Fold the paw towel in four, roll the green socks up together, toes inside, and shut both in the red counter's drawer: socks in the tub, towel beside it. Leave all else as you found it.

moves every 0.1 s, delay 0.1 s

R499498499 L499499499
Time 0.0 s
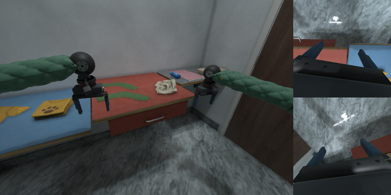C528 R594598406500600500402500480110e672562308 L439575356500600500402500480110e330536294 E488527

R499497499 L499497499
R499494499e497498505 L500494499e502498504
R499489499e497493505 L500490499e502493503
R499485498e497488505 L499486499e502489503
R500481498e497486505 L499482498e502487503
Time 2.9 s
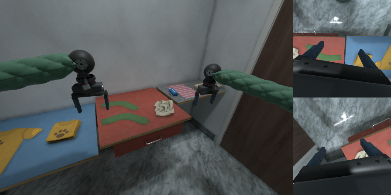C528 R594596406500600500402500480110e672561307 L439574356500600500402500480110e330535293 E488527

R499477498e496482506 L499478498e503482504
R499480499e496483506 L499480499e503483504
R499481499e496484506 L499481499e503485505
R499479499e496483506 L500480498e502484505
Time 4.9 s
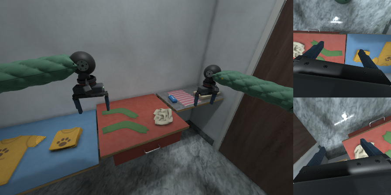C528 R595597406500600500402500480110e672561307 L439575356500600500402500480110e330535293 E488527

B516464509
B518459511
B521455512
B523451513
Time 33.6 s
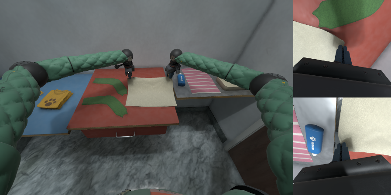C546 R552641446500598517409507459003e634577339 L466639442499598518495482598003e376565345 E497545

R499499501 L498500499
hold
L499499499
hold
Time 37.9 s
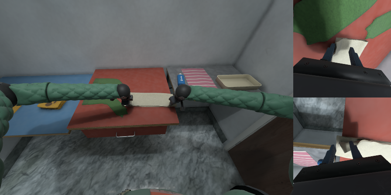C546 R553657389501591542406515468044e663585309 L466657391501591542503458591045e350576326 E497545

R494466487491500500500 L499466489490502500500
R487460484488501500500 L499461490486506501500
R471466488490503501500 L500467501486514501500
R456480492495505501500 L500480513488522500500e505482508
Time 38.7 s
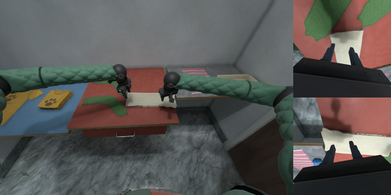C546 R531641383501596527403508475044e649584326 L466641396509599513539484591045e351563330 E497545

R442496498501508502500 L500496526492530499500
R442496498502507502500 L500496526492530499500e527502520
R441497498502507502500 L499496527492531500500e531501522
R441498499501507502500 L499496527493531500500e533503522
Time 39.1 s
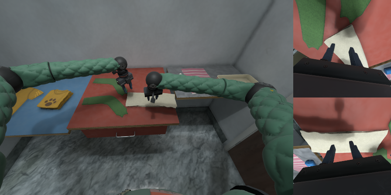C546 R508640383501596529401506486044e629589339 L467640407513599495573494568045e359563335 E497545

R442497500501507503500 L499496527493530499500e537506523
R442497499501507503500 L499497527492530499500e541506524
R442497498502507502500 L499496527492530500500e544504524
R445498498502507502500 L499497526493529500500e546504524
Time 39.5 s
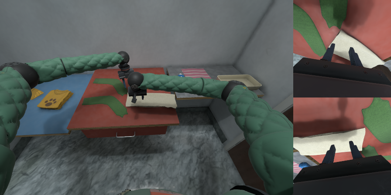C546 R484640383501595530400503496044e607594349 L466640418508598479595498531045e371564342 E497545

R458496499501505502500 L499496520495523500500
R470497499501504502500 L500497513496516500500
R487497499 L500497505498508500500
R496498498
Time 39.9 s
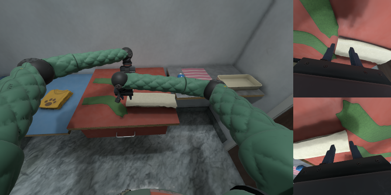C546 R465639383502595531400501504044e589596354 L466639427500595469600499498045e384563348 E497545

L501498499
hold
hold
hold
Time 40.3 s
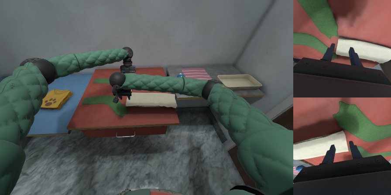C546 R464639383502595531400500504044e587596354 L466639428499595469600499495045e385563349 E497545

R502499499
R503499499 L502498499
hold
R502498499
hold
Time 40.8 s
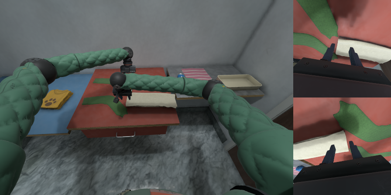C546 R464639383502595531400500504044e588596354 L466639428499595469600499495045e385563349 E497545

hold
R501506501 L501505494
R501514503500499500500 L501514489
R502527506 L500528482500498501500
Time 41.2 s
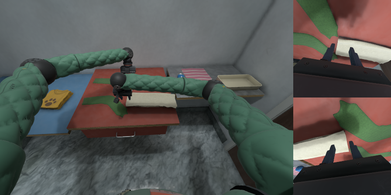C546 R464641384502595531400500504044e588596354 L466640427499595469600499496045e385564349 E497545

R502535509499498500500 L499536477e498520496
R502539510 L499540476501498501500e498520496
R502536510 L499536479
R502528507501499501500 L500529485500499500500
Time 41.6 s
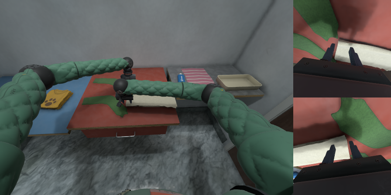C546 R465655388501595530400501502044e589601352 L465655418499595470600501498045e381569346 E497545

R502519505 L501520491
R501509502 L502509496
R501503500500500500500
R501503500500500500460 L501502498500500500460
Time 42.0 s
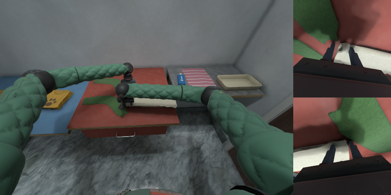C546 R465662390501595531400500501044e589604351 L465662416500595470600500499045e379574345 E497545

R501502500500500500460 L501502498500500501460
R500502500500500501490 L501502498500500501460
R500502499500500501492 L500502498500501501463
L499502499
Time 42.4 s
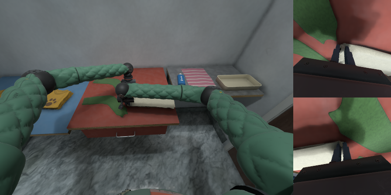C546 R465662391501595531400500501014e588604351 L465662416500595470600500499007e379575345 E497545

R501502499500500500490
R501502499499500500490
R500502499499500501495
R501502499500500501492
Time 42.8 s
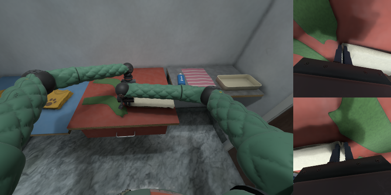C546 R465662391501595531400501501012e588604352 L465662416500595470600500498005e379575346 E497545

hold
hold
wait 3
R504494499 L503494499500499501500
R508484499500500502500 L507484499500499502500
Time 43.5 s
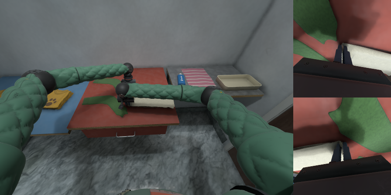C546 R465662391500595531400500501008e588604351 L465662416500595470600500498005e379575346 E497545

R514471499500501503500 L514471498500500503500e515486510
R519462498500501504500 L520461497500500504500
R526458498500500505500e529488496 L528457498500500505500
R532463498500500505500e535491492 L532462498500500506500
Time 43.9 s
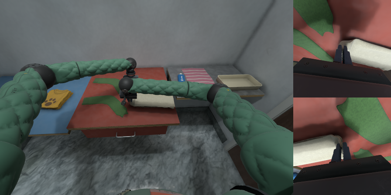C546 R471650390497595531400496502008e596600350 L472650415496595470600504499004e382569347 E497545

R537470499500500505500 L537469498500501506500
R539475500500500505500 L539475499500500505500
R540478499499500505500 L541478499500500505500
R541479499499500505500 L542479499500500506500e547492515
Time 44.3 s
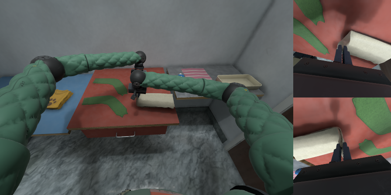C546 R486639390490594531401489501008e611596346 L486639415489595470599511499004e392562352 E497545

R541484498500500505500 L542484498500500506500e551494515
R543491499500501506500 L543490498500500506500e553498513
R543500498500501506500 L543500498500500506500e556505511
R542508499500500506500 L542507499500501506500e557509508
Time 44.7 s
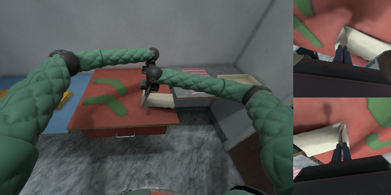C546 R503633389482593531402481502008e630592337 L504633415481593470598519498004e410558358 E497545

R541511499500500505500 L541512499500501505500e558511506
R542514498500500505500 L542515498501500505500e561513505
R541514498500500506500 L541514499501500506500e562514501
R542514499500500506500 L542513499501500506500e566515499
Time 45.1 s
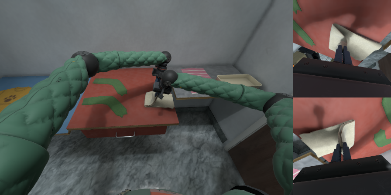C546 R520639389475592531404474502008e646592323 L521639414474592470596527498004e429561360 E497545

R540514499500501506500 L540514498501500506500e566516496
R537516498500501505500 L537516498500501505500e565518493
R533517499500500505500 L533517498500501505500e564519490
R530519499500500505500 L529518499501500505500e563520488
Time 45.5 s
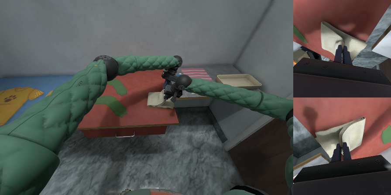C546 R536646389468590531406466503008e660591309 L537646414467589469594534497004e451565359 E497545

R526518499500500505500 L525519499501500505500e561520485
R522518499500500505500 L522519498501500505500
R518515499500500504500 L518516498501501504500
R514512498500500502537 L513511498500501503540
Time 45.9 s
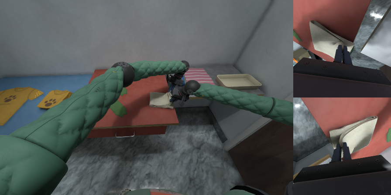C546 R546654389462587531409459502007e667590298 L547654414460587470591541498004e470571355 E497545

R508507499500500501500 L507506498500500501540
L501501498501500500540
L497499499501500500521
hold
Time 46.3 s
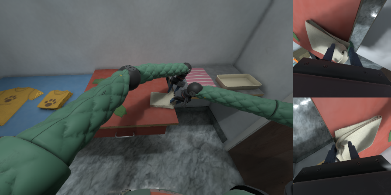C546 R549657389461586531409458502044e669590295 L550657414459586470591542498045e476574352 E497545

hold
R500497498 L500497498
R501492496500500498500 L501493500500500498500
R502485494500500496500 L502485503500500496500
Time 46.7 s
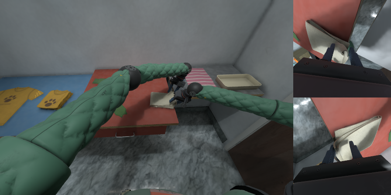C546 R550656389461587531409458503045e669590295 L550657414459586470591542498045e477574352 E497545

R504474490500500492500 L503473508500500492500
R505464485500500488500 L505463511500500488500
R507457483500500486500 L507458513500500486500e503484502
R507459484500500487500 L507460512500500487500e506485500
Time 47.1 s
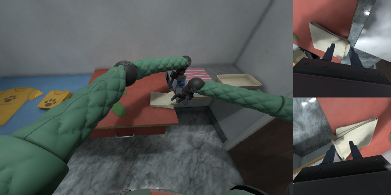C546 R552645384472591531405470503044e670586295 L552645418470591470595530497045e473569354 E497545

R506468488500500490500 L506468509500500490500
R504477491500500493500 L504477507500500493500
R501489495500500496500 L502490502
hold
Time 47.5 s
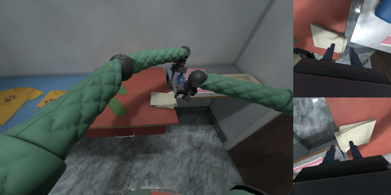C546 R555634380484594531402482503044e671580298 L556634423482594470598518497045e470563356 E497545

hold
hold
hold
hold
